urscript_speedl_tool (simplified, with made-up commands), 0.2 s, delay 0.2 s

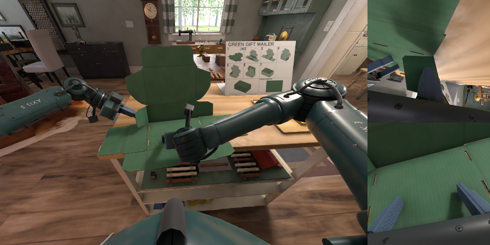R -12 336 329, -12 64 76, 99 0 16, 100. L -191 300 409, 77 62 15, -19 -1 98, 0. Base. Camera 1204, 0 64 77, 100 0 0

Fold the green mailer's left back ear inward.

right: speedl(in_tool([0.000, 0.000, 0.000, 0.00, 0.00, 0.00]), a=5)
right: rq_move(22)
left: speedl(in_tool([-0.042, 0.028, 0.130, -0.40, -0.02, -0.02]), a=5)
left: rq_move(254)
set_base([0.000, 0.000, 0.00])
